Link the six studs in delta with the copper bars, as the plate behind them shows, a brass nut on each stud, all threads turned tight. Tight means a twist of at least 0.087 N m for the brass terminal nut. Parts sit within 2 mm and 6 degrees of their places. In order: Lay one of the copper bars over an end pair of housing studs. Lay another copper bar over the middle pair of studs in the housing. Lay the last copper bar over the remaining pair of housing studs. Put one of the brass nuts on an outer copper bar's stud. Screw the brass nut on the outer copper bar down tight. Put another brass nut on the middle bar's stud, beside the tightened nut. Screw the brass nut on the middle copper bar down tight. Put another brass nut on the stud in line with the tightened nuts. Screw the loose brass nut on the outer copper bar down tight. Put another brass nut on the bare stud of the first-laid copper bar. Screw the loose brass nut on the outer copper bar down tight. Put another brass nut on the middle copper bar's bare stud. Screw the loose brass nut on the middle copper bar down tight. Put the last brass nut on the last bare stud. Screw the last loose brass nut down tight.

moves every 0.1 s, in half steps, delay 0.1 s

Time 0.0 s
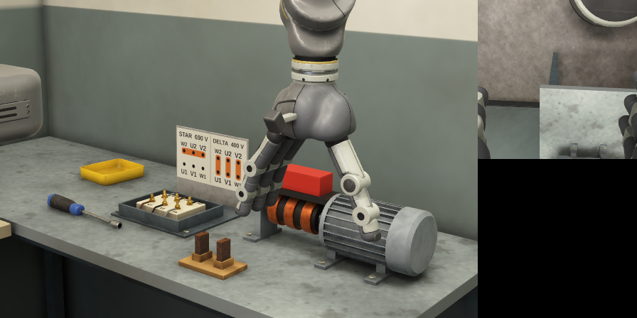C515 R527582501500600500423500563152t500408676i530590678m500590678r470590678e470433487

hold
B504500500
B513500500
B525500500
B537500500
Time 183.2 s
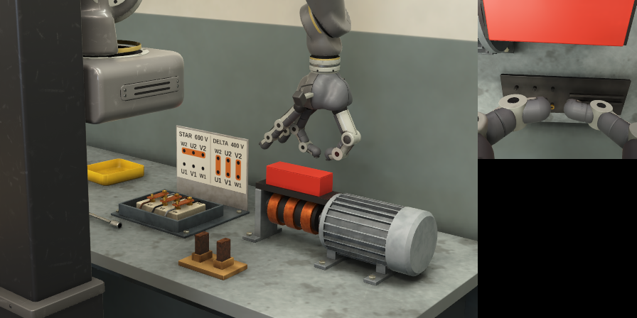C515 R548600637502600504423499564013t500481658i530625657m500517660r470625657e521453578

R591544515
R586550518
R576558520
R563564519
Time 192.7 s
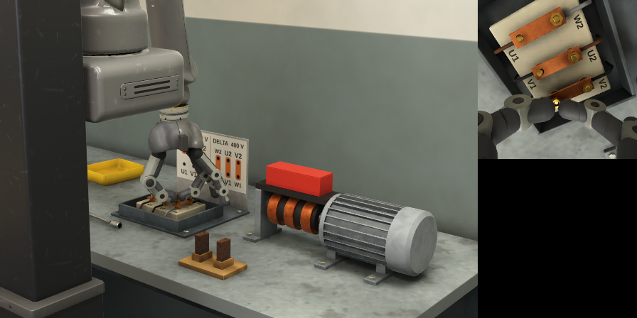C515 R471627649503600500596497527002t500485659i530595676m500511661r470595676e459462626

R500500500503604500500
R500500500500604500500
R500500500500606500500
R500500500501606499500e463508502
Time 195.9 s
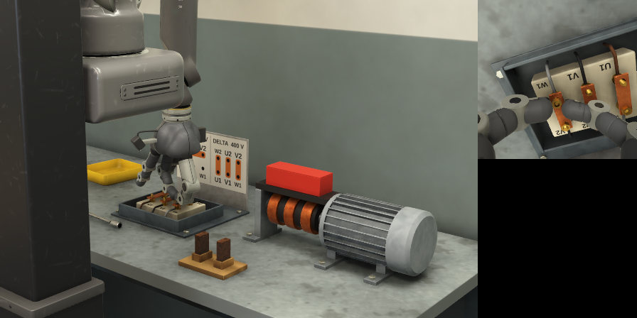C515 R470627649499600503440497580009t500483658i530622659m500515660r470625656e474462623

R503500500500400500500t500504500i500502498m500496500e559510486
R501500501500424500500t500505500m500495500
R501500501500462500500m500495500
R500500500500526500500t500504500i500503497m500499500
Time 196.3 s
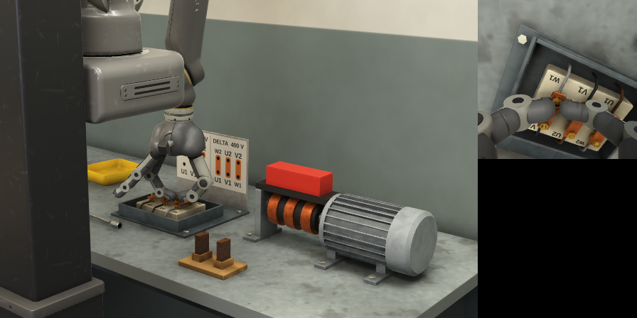C515 R470627649497600501404497527003t500486658i530621660m500512661r470625656e485464620

R499500499499582501500t500500499m500496498r500499501
R500500500499606501500t500502498i500501499m500493496r500494505
R500500500500610500500t500504496i500497503m500490494r500493506
R500500500501610499500i500493505r500492506
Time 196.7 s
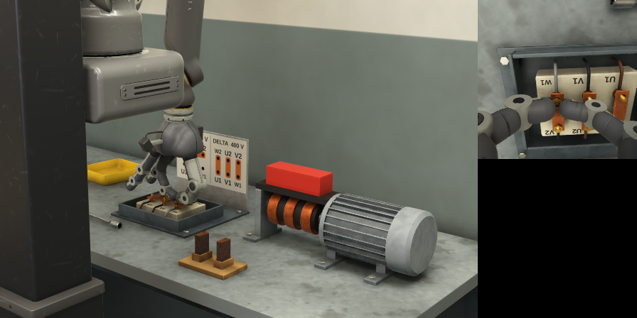C515 R470627649498600502445497584003t500486658i530619662m500512661r470621660e477462622

R500500500500608500500t500505497i500492506r500492506
R501500499500608500500i500492506r500492506
R503500500500608500500i500492505r500492505
R501500499500608500500i500495504r500492505
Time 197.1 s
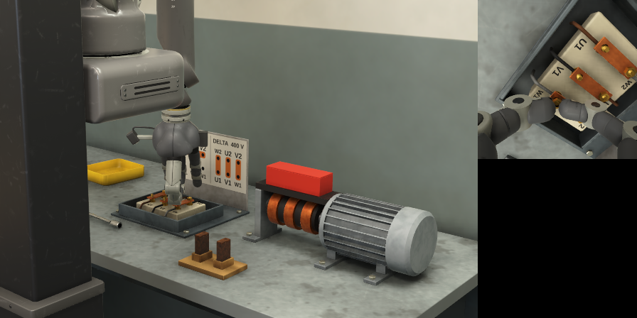C515 R470627649500600503516497599003t500486658i530611668m500512660r470612667e470462624

R501500499500608500500r500492505
R501500499500606500500i500496502r500492505
R501500499500606500500i500498501r500492505
R501500499500608500500i500498501r500493504
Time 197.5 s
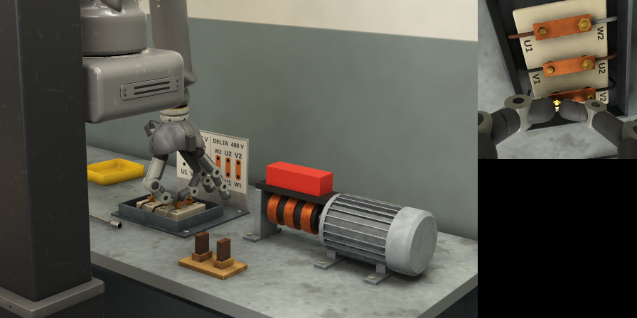C515 R470627649502600502584497553003t500486658i530604672m500512660r470602673e463462625

R501500499500608500500i500497501
R501500499500608500500
R501500499500608500500i500496502
R501500499500606500500t500506497i500495502r500499500
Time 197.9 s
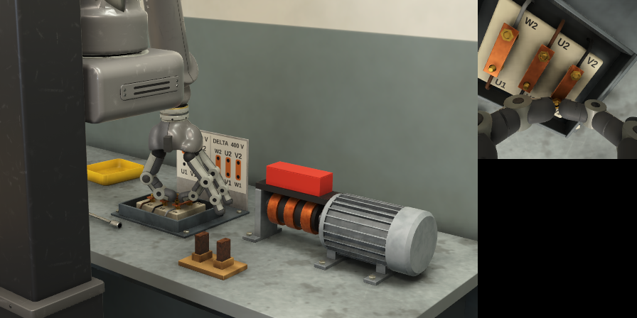C515 R471627649503600499596497471003t500486658i530601673m500511660r470597676e456463626

R500500497500606500500
R500500497500608500500
R500500500500602500500t500504497i500498501m500493496r500499500
R500500500499574499500t500501499i500501500m500498499
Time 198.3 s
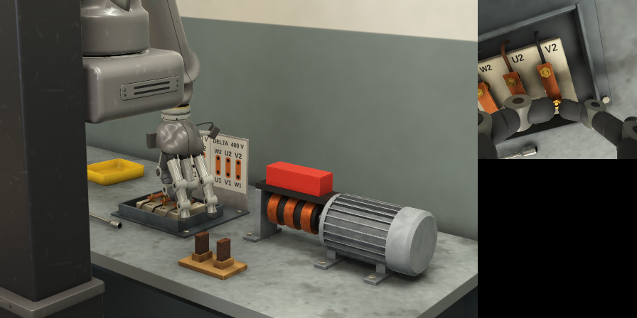C515 R470627649501600498543497410003t500485658i530596675m500511660r470596676e447465627

R500498500499546499500t500499500m500501500r500501500
R500500500500522500500t500498500m500502500r500501500
Rt500497500m500503500
Rt500498500i500507496m500503500r500506497
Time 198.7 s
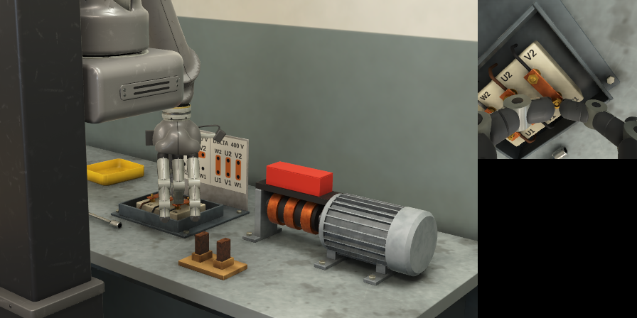C515 R471627649500600497512497401005t500484658i530598675m500513660r470596676e441467628

Ri500516491r500517490
R500498500500490500500i500516490r500520488
R501498499500452500500i500515489r500516489
R501500499500410500500i500512491r500512491
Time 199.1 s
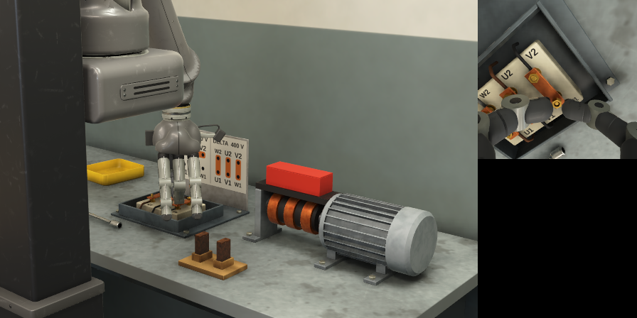C515 R470627649501600497521497402009t500483658i530612667m500515661r470614666e441466628

R500500500500392500500i500510492r500508493
R500500500500390500500
R500500500500392500500r500502498
R500500500500392500500i500503497
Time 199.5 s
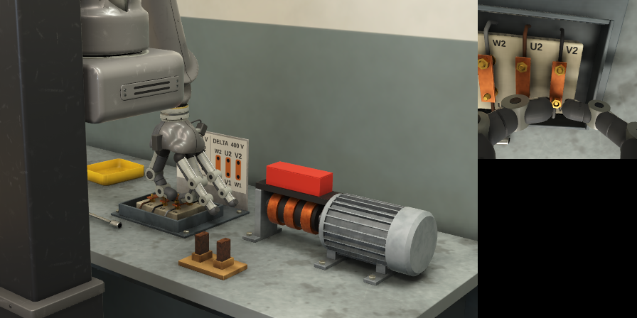C515 R471627649503600498586497449009t500483658i530622660m500515661r470621661e450464627

R500498500500392500500i500504496r500503497
R500498500500392500500r500505496
R500500500500392500500
R500500500499392501500i500505496r500503497
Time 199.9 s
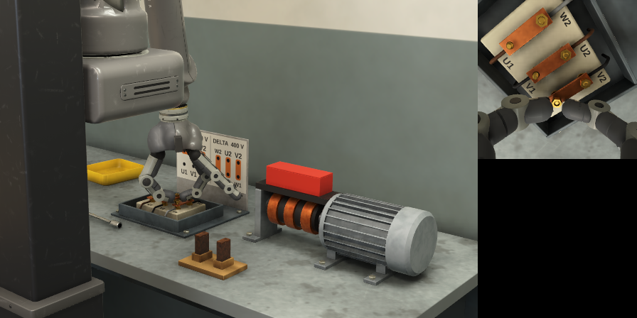C515 R470627649503600501595496531009t500483658i530622660m500515661r470623659e458462626

R500500500499392501500
R500500500500392500500i500503497
R501500499500392500500
R500500500500392500500i500499500
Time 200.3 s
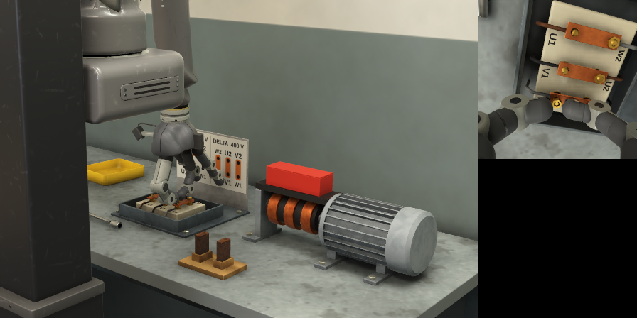C515 R470627649501600503539497592009t500483658i530625656m500515661r470624657e465462625

R500500500500392500500
R501500499500392500500
R501500499500392500500i500501500
R500500500500392500500i500500501
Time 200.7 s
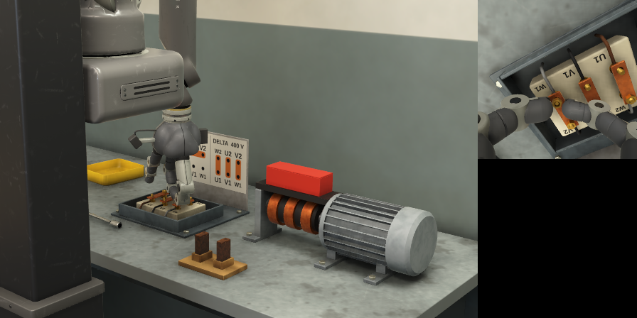C515 R470627649499600503456497590009t500483658i530624657m500515661r470625657e473462623

R500500500500392500500i500500501e555508487
R500500500500396500500t500504500m500495500
R500500500500422500500t500505500m500494500
R500500500500462500500t500505500
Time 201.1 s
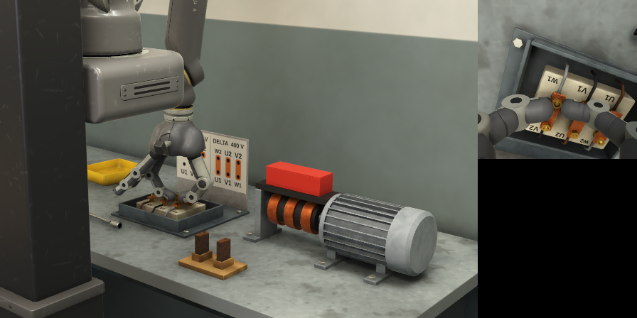C515 R470627649497600501405497531005t500485658i530624658m500513661r470625657e484464620

R500500500500526500500t500501500m500499499
R500500500500584500500t500501498i500501499m500495497r500499501
R500500500500608500500t500503497i500498502m500492495r500493506
R500500500500610500500t500504496i500493506m500490494
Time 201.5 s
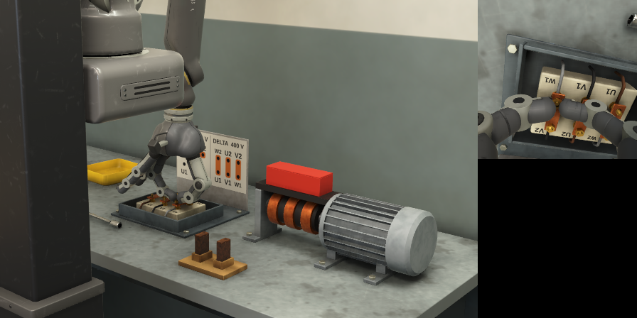C515 R470627649498600502419497559003t500486658i530623659m500512661r470624657e482463621

R500500500500610500500t500505497i500491507r500492506
R501500499500610500500i500491507r500492506
R501498499500610500500i500493505r500492506
R501498499500608500500i500493505r500492505
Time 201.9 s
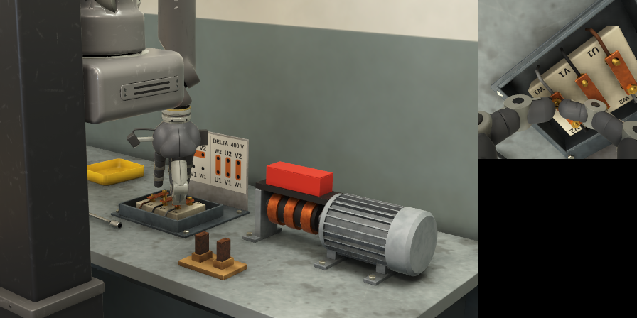C515 R470627649500600503492497600003t500486658i530613667m500511661r470614665e472462623

R501500499500608500500r500492505
R501500499500608500500i500496502r500492505
R501498499500608500500i500499501r500492505
R501498499500608500500i500499501r500492504
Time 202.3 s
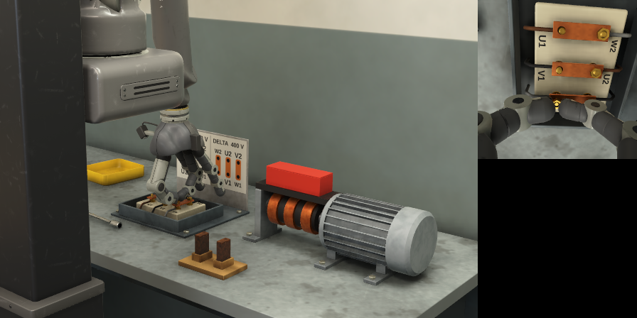C515 R470627649502600502570497571003t500486658i530606671m500511661r470604672e464462625

R501500499500608500500i500497502
R501500499500610500500i500499500r500496502
R500500497500608500500i500502499r500496501
R500500497500608500500
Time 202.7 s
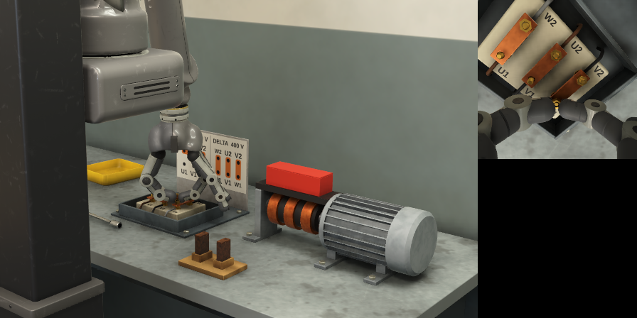C515 R471627649503600500600497494002t500485658i530602674m500511661r470597675e457463626

R500500497500608500500
R500500497500608500500e462506503
R500500497500608500500
R499500499500604500500t500504497i500501499m500493496
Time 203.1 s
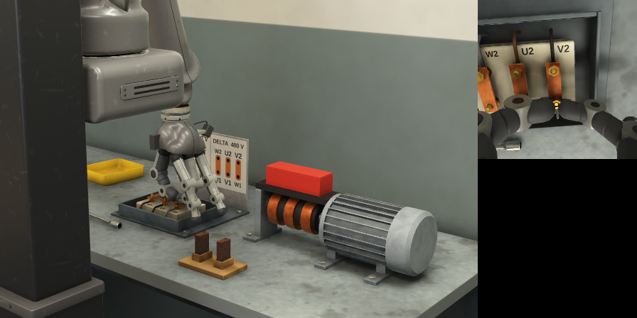C515 R471627649501600498561497421002t500485658i530606672m500511661r470594676e449464627

R499498499499576499500t500502499m500498499
R499498499499544499500t500499500i500501500m500501500e480504501
R500500500500520500500t500498500m500503500
Rt500497500m500503500
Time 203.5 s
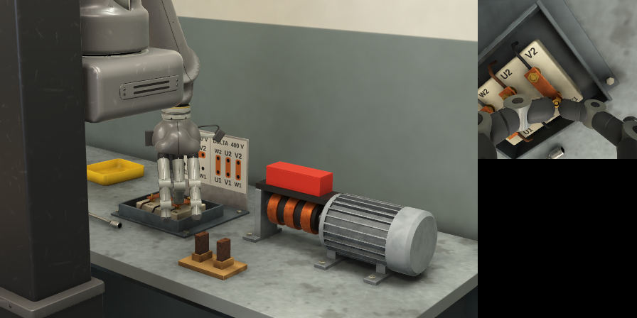C515 R470627649500600497514497401003t500485658i530604673m500511661r470594676e442466628

Rt500498500i500507495m500503500r500510495
Ri500513491r500516492
R499498499501492499500i500513490r500521488
R500500500500452500500i500511491
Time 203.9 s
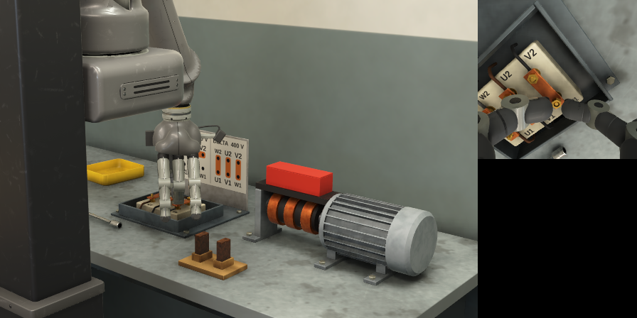C515 R470627649500600497515497401008t500483658i530615666m500515661r470606670e443466628

R500500500500410500500i500505496r500512491
R501500501500394500500r500509493
R500498500500392500500i500505496r500507494
R500498500500390500500i500505496
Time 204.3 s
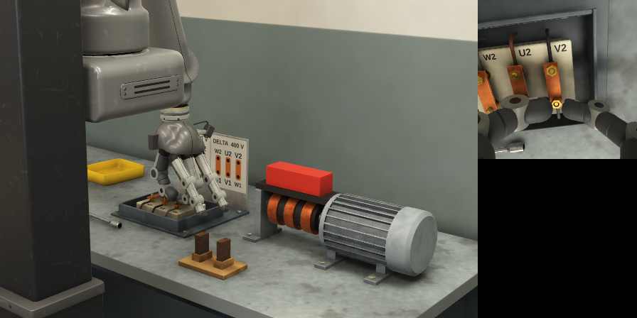C515 R470627649502600498573497432009t500483658i530620661m500515661r470622659e449464627

R500500500500390500500r500502498
R500500500500392500500
R500500500500392500500i500502498
R500500500500392500500
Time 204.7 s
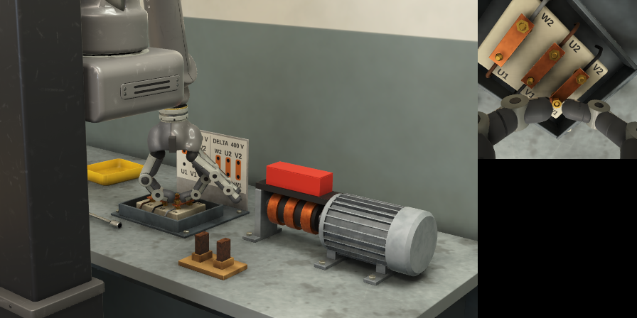C515 R470627649503600501598497522009t500483658i530623659m500515661r470624657e458462626

R500500500500392500500i500503497
R500500500500392500500
R501500499499392501500
R501498499499392501500
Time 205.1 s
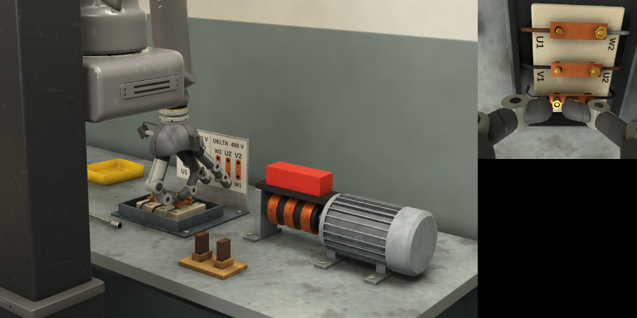C515 R470627649502600503557497582009t500483658i530622659m500515661r470624657e464462625

R500498500500390500500
R500500500500392500500
R499502499500392500500
R501500499500392500500
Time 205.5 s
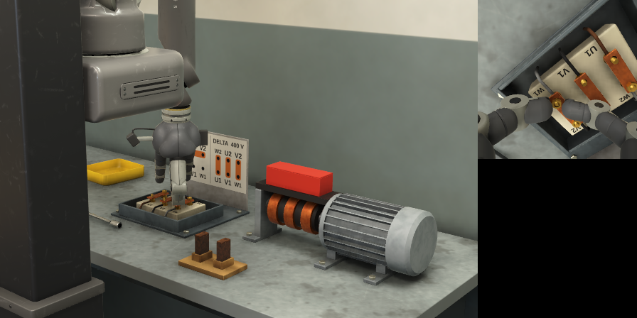C515 R470627649499600503464497593009t500483658i530622659m500515661r470624657e474462623

R501500499500392500500
R500500500500392500500
R500500500500398500500t500504500i500502498m500495500
R501500501500424500500t500505500m500494499
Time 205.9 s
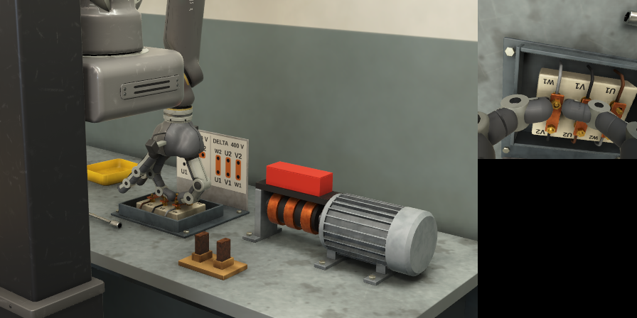C515 R470627649497600501407497536007t500483658i530622659m500514661r470624657e484464621

R500500500500462500500t500505500m500494499
R500500500500526500500t500500499i500503497m500499499
R500500500500584500500t500501498i500502498m500495497r500499502
R500500500500606500500t500503497i500499501m500492495r500496504
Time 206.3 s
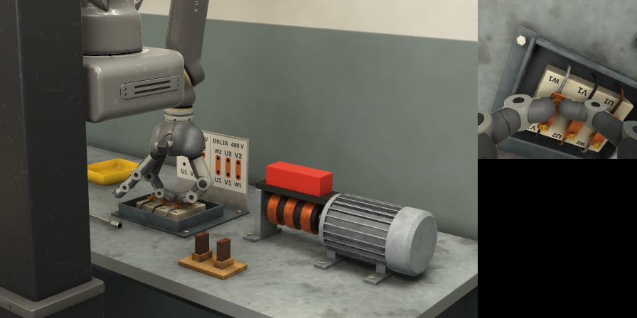C515 R470627649497600501408497539003t500485658i530621660m500511661r470624657e485464620

R500500500500610500500t500505497i500495504m500491495r500493506
R501500499500610500500i500492506r500492506
R501498499500610500500i500492506m500491495r500492506
R501500499500610500500i500492506r500492506
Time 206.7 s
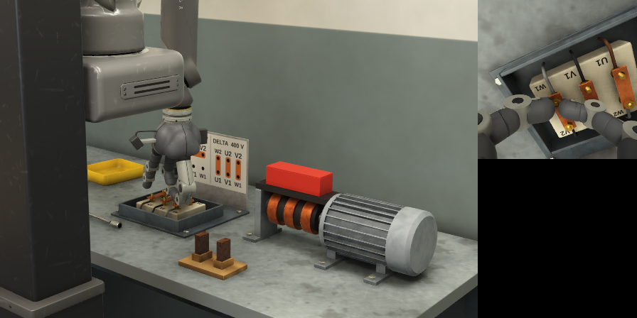C515 R470627649499600503470497595003t500485658i530614666m500511660r470617663e474462623

R501500499500608500500i500492505r500492505
R501500499500608500500i500496503r500492505
R501500499500608500500i500498501r500492505
R500500497500608500500i500498501r500492505
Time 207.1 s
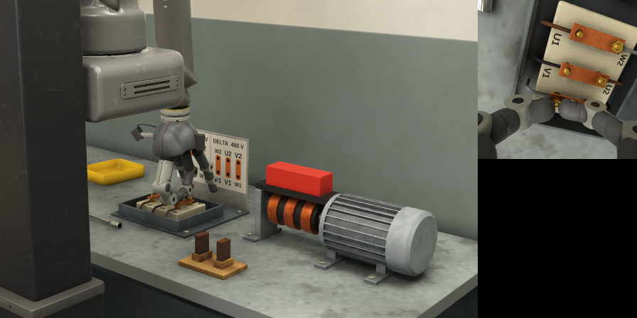C515 R470627649501600503552497585003t500485658i530608671m500511661r470607670e467462625

R500500497500608500500i500499500r500492505
R500500497500610500500i500504497r500493504
R500500497500608500500
R500500497500608500500
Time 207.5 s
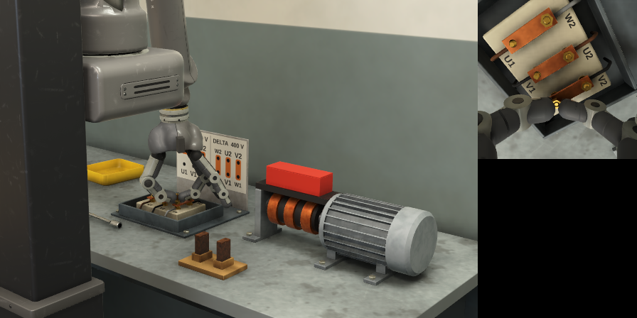C515 R471627649503600501599497517003t500485658i530601674m500511661r470598675e459462626

R500500497500608500500
R500500497500608500500e468506503
R499500499500608500500
R499500499500608500500
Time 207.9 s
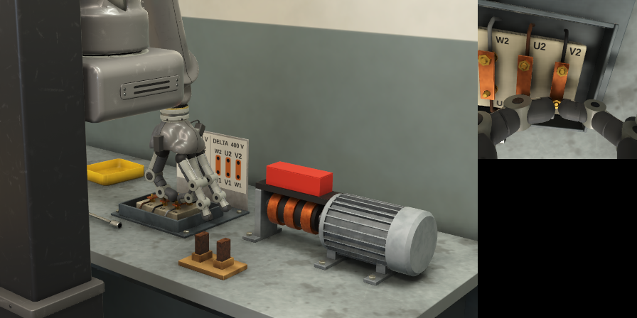C515 R471627649502600498570497429003t500485658i530601674m500511661r470597676e450464627

R499500499500602500500t500504498i500505497m500493496
R499500499500576500500t500501499i500502499m500498499
R499500499500546500500t500499500i500499500m500501500
R500500500500520500500t500498500i500499500m500502500
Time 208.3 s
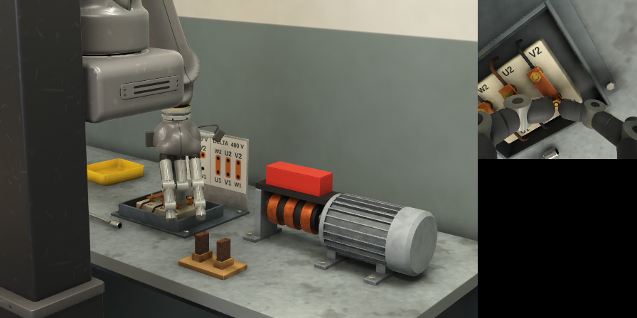C515 R470627649501600497520497402003t500485658i530603674m500511661r470597676e443466628

R500500500500504500500t500497500m500503500
Rt500498500i500508496m500503500r500508496
Ri500514491r500516491
R500498500500492500500i500516489r500520487
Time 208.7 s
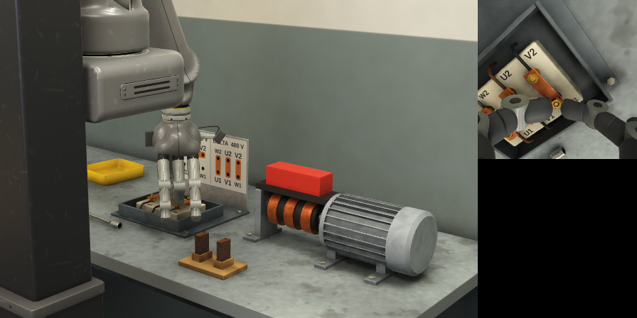C515 R470628649500600497515497401008t500483658i530605672m500514660r470601674e442466628

R500498500500452500500i500513490r500516488
R501500499500410500500i500510492r500512490
R503500500500394500500i500507494
R501500501500392500500r500505496
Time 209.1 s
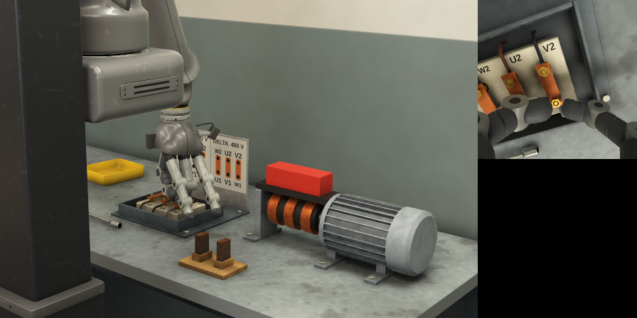C515 R470628649502600498558497419009t500483658i530622660m500515661r470621660e446465628

R499500501500390500500
R500500500500390500500i500503497
R501498499500392500500
R500498500500394500500
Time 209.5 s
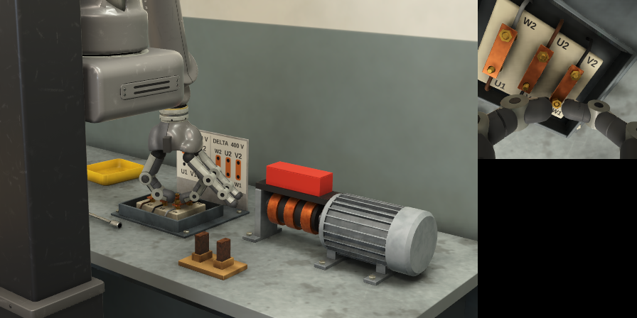C515 R471627649503600500600497502009t500483658i530622660m500515661r470625657e457463626

R500500500500394500500t500501500
R500500500500392500500
R500500500500392500500
R500500500500392500500
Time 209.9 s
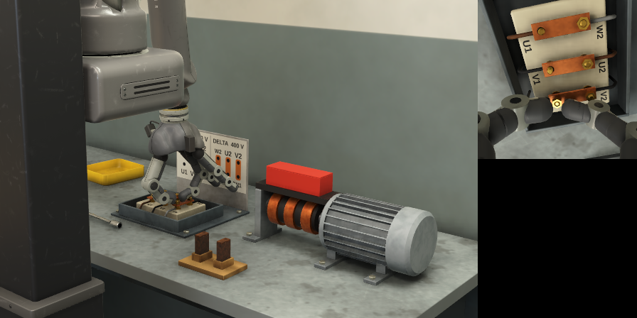C515 R470627649502600502573497568008t500483658i530622660m500515661r470625657e462462625

R500500500500392500500
R500500500500392500500
R500500500500392500500
R501500499499392499500
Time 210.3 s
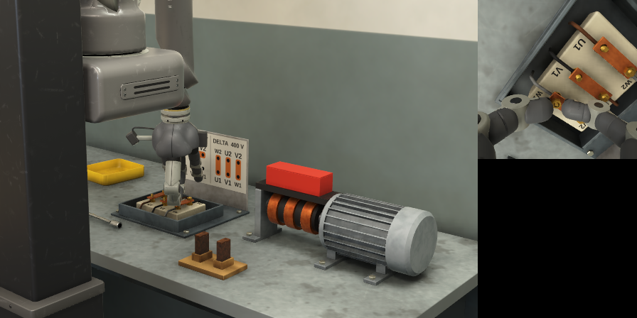C515 R470627649500600504496496600008t500483658i530622660m500515661r470625657e469462624

R501500499499394499500
R500500500499394501500e555506487
R500500500499392501500
R503500500500396500500t500504500i500503497m500495499
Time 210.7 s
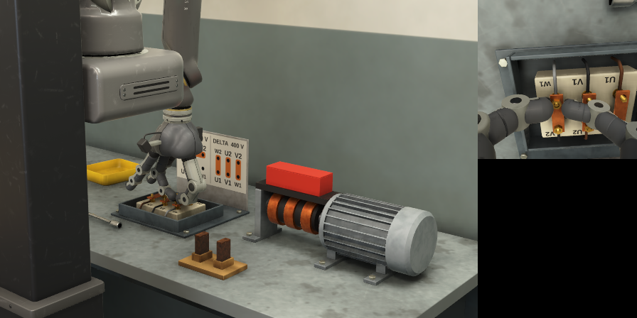C515 R470627649498600502423497564008t500483658i530622660m500515661r470625657e478463622

R500500500500424500500t500505500
R499500499500462500500m500495500
R500500500500526500500t500500499m500499500
R500500500500584500500t500501498i500502498m500496497r500499501
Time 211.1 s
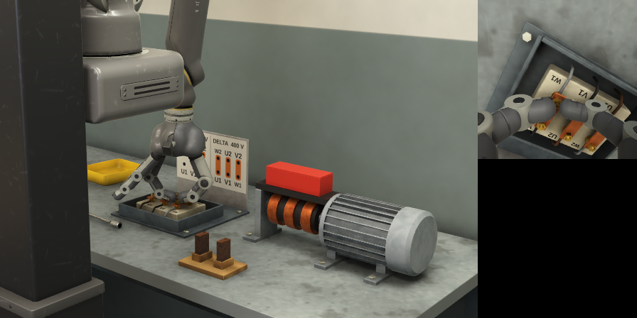C515 R470627649497600501403497524003t500486659i530621660m500512661r470625657e485464620

R500500500500608500500t500503497i500499501m500493495r500495504
R500500500500612500500t500505497i500495504m500491494r500491508
R500500500500610500500i500492506
R500500500500608500500i500492506r500492506
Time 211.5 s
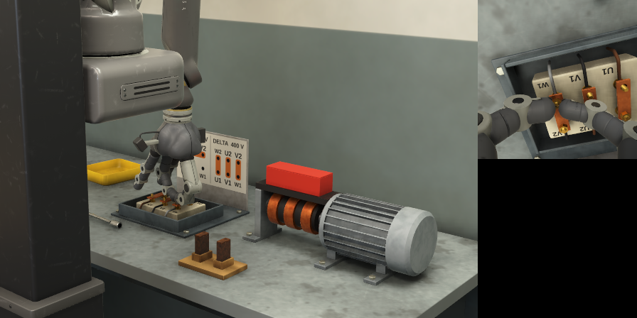C515 R470628649498600502452497588003t500486658i530617663m500512660r470618662e476463622

R501498499500608500500i500492506m500491495r500492506
R501498499500608500500i500492505r500492505
R501500499501608499500i500495503r500493505
R501500499501610499500
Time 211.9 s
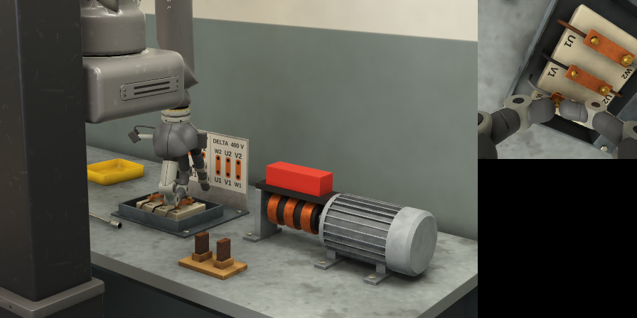C515 R470628649501600503534497594003t500486658i530607671m500512660r470609669e468462624

R501500499500610500500i500496502r500495503
R501500499500608500500r500501500
R501500499500608500500i500495503r500502499
R501500499500608500500i500495502r500499500
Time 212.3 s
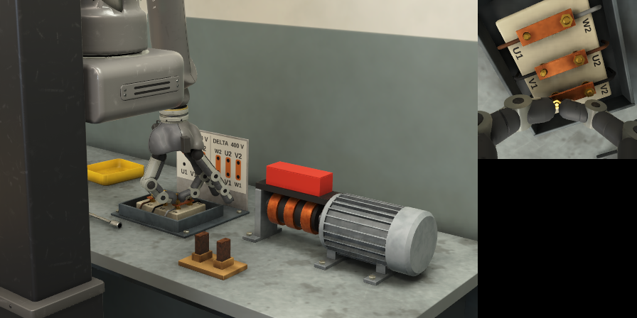C515 R470628649503600501597497525003t500486658i530602673m500512660r470607671e459463626

R501500499500608500500e475504504
R500500497500608500500
R500500497500608500500i500496502r500496502
R500500497500608500500r500495502
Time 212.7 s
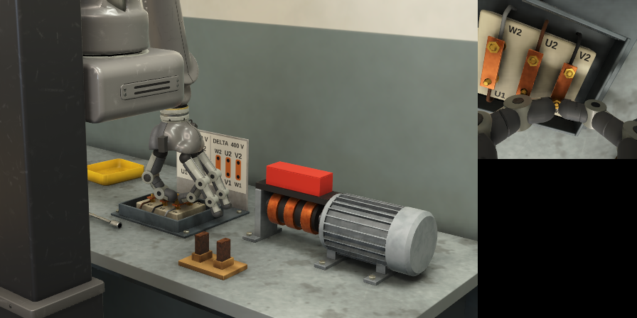C515 R471628649502600499588497453003t500486658i530598675m500511660r470603673e454463627

R500500497500608500500
R499500499500602500500t500504498i500499500m500493496r500498501
R499500499500576500500t500501499i500501499m500498499r500502499
R499500499500546500500t500499500i500502499m500501500r500503499
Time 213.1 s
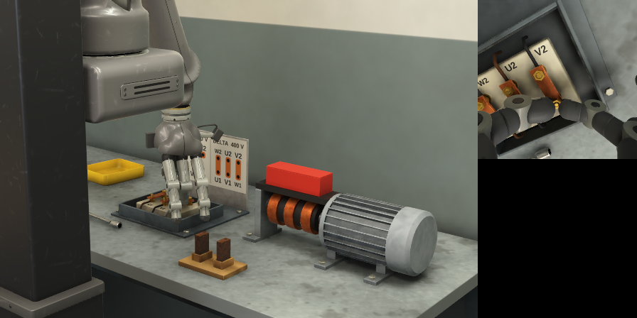C515 R470628649500600497528497404003t500485658i530595676m500511660r470599675e445466628

R500500500500520500500t500498500m500502500
Rt500497500m500503500
Rt500498500i500508496m500503500r500507496
Ri500516491r500514491
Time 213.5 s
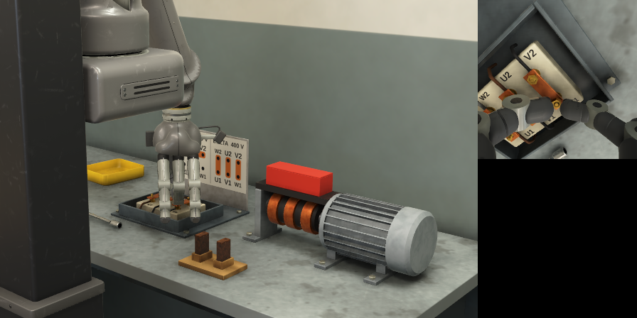C515 R470628649500600497513497401007t500483658i530597675m500513660r470602673e443466628

R499498499500492500500i500519489r500515490
R499498499500454500500i500516489r500513490
R501500499500410500500i500512491r500510492
R503500500500392500500i500508493r500507494
